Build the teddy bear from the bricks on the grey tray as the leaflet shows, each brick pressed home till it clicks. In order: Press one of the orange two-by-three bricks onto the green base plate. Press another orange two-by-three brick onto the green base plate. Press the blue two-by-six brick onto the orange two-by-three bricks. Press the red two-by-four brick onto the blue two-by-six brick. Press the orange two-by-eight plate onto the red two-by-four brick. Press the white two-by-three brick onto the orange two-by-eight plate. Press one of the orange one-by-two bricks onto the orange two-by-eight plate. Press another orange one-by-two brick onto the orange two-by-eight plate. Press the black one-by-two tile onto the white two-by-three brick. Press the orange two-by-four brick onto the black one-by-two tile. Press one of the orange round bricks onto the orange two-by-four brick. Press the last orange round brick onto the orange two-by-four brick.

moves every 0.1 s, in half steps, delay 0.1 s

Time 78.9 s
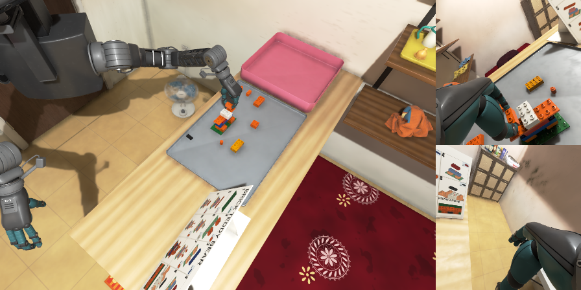C556 R381692308500600500519500402096t515488623i521606624m504606625r487607622e291659361 L526717452501600501422500562015t515474624i515433625m506456563r490458556e451714521

L500500500
hold
hold
L500504502500502502500
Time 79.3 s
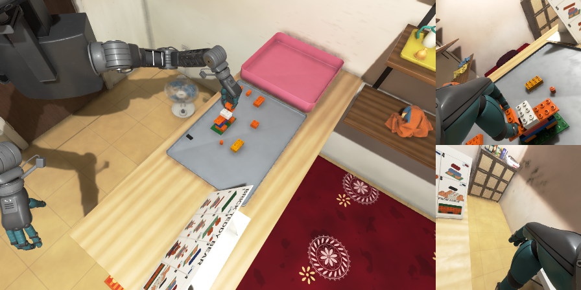C556 R382692308500600500519500402096t515488623i521606624m504606625r487607622e291659361 L526718452501600500422500562015t515474624i515433625m506456563r490458556e451715521

L500508504498506502500
L500516504
L500522502
L500524500
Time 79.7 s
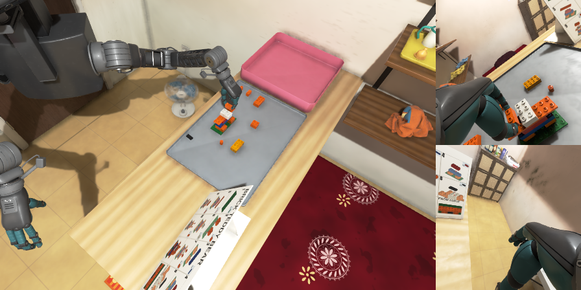C556 R382692308500600500519500402096t515488623i521606624m504606625r487607622e291659361 L526720452500600499423500564015t515474624i515433625m506456563r490458556e450715521

L500520500
L498514500
L496510498
L496508496
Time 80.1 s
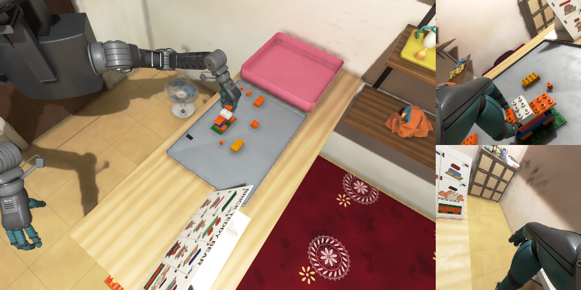C556 R382692308500600500519500402096t515488623i521606624m504606625r487607622e291659361 L526723452500600499423500564015t515474624i515433625m506456563r490458556e448717521

L498506498
L500504500
hold
hold
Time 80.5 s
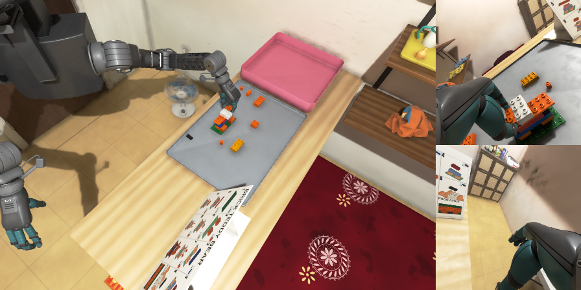C556 R382692308500600500519500402096t515488623i521606624m504606625r487607622e291659361 L526724452500600499423500564015t515474624i515433625m506456563r490458556e447717521

hold
L498508502502500500500
L498512502
L496514502
L496514502500500502500
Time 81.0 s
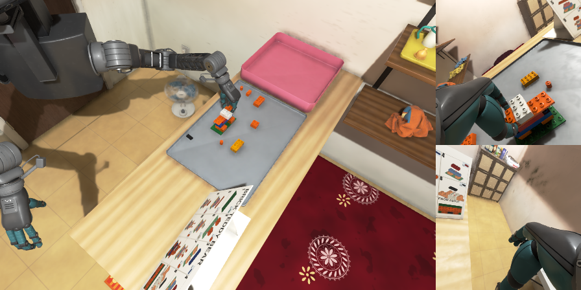C556 R382692308500600500519500402096t515488623i521606624m504606625r487607622e291659361 L526725452500600500423500564015t515474624i515433625m506456563r490458556e447717521

L496512502
hold
L496508502
L498506502t500482495m500499500r500499500
L498504502
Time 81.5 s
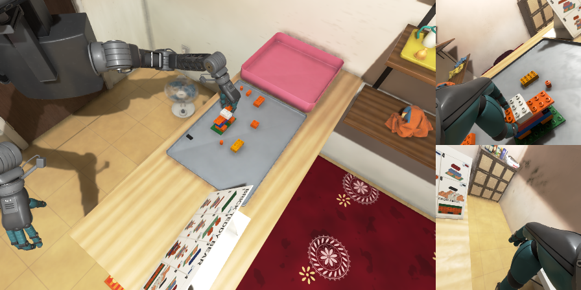C556 R382692308500600500519500402096t515488623i521606624m504606625r487607622e291659361 L526725452500600500423500564015t515474624i515433625m506456563r490458556e447717521

L498502500500500500500
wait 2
L500502502t500491498i502510498
Lt501500500i500501500
Lt500502500i500498500
Lt500504500i500496500
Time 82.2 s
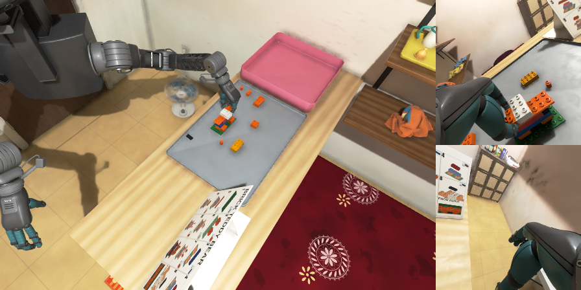C556 R382692308500600500519500402096t515488623i521606624m504606625r487607622e291659361 L526725452500600500423500564017t516475624i515432626m506455563r490457556e447717521

Lt499507500i500493500m500501503r500501502
Li500493500m500501506r500502506
Lt500503500i500496500r500503507
Lm500500506r500502506
